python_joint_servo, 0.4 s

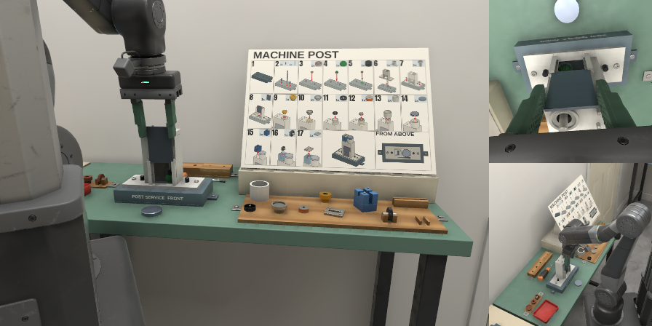R joints 38 0 118 1 54 -6, 241 -220 159, 11 -7 -99, 53 85 0, 53. Torso joints 384. Camera -490 -96 303, 88 -39 -28, -40 -91 -1
arm.servo_j([0.659, 0.007, 2.051, 0.015, 0.948, -0.107])
arm.gripper.move(0.053)
torso.move(0.384)

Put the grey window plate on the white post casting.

arm.servo_j([0.651, 0.032, 2.059, 0.008, 0.930, -0.097])
arm.gripper.move(0.044)
